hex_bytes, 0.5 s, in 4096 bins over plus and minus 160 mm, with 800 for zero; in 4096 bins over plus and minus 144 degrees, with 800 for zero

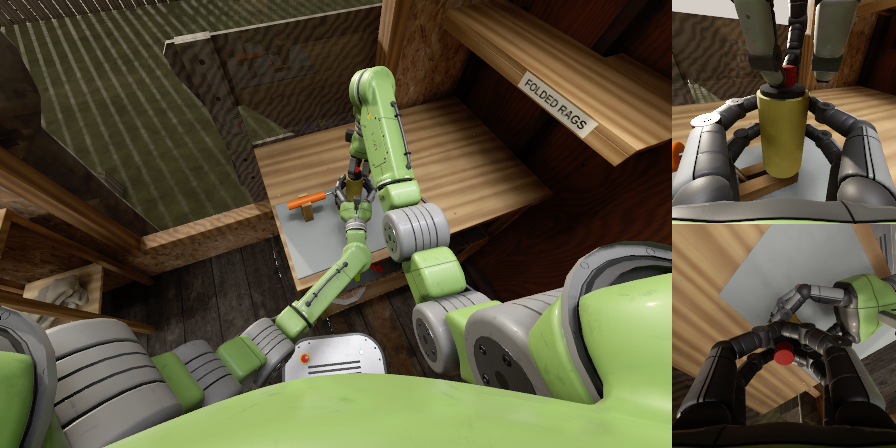R 75 568 500, 0 100 0, -35 0 -94, 0, tips 18 -8 143, 18 4 141, -18 17 146, -18 -17 146. L 60 623 504, 2 0 100, 100 0 -2, 47, tips 18 30 146, 18 -33 147, -18 -33 146, -18 31 146. Base. Camera 1516, 0 87 49, 100 0 0

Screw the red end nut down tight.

77E8CE801800802B92FFF8007BF82880085482F80086983580079F839806803801800800800BEB800800800800800800800800800800800800800800800
